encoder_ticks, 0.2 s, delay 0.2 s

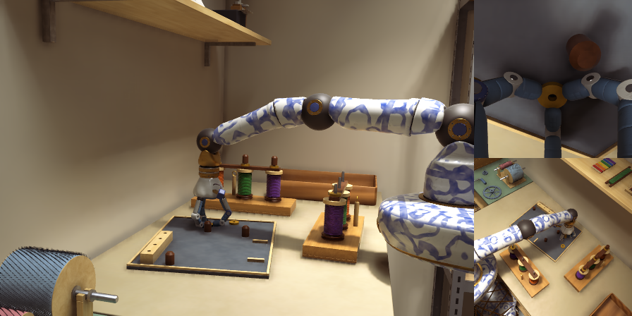R joints 14 80 17 34 -18 67 -15, 701 -98 786, 0 0 -100, 98 20 0, 24, tips 0 -21 132, 17 9 131, -17 9 131. Torso joints 552. Base. Camera 257 1192 1189, 27 -95 -14, -96 -27 2
2202,2963,2238,2439,1844,2806,1881,24,0,-21,132,17,9,131,-17,9,131,552,0,0,2048

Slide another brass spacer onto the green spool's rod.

2219,2868,2238,2551,1849,2792,1894,9,0,-11,125,2,1,121,-3,1,121,552,0,0,2048
